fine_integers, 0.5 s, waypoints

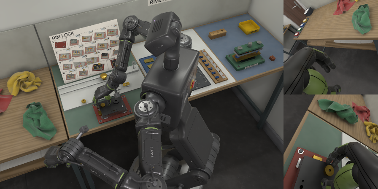R 395 10 874, 0 -1 -100, 87 50 0, 33, tips 15 23 124, 24 71 125, 6 71 125, -10 40 65, -21 39 57. L 300 484 1101, 0 -1 -100, -100 0 0, 36, tips 15 -21 125, 24 -72 126, 6 -72 126, -10 -40 66, -22 -39 60. Base. Camera -233 861 2169, 27 -59 -76, -92 -39 -2
39494,1017,87360,15652,27168,-111,3344,1549,2257,12441,2406,7132,12535,633,7069,12511,-983,3993,6451,-2149,3944,5728,30012,48420,110094,22175,-22205,117,3641,1549,-2072,12481,2420,-7199,12554,611,-7226,12552,-980,-4023,6588,-2154,-3930,5958,0,0,0

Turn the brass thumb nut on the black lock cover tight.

39523,966,87388,3795,31211,12,2230,1457,2984,12443,2409,6284,12541,629,6960,12556,-983,3960,6526,-2149,3944,5928,29997,48494,110055,22064,-22371,188,3647,1547,-2011,12474,2419,-7212,12557,613,-7215,12552,-983,-4026,6542,-2137,-3932,5928,41,40,0
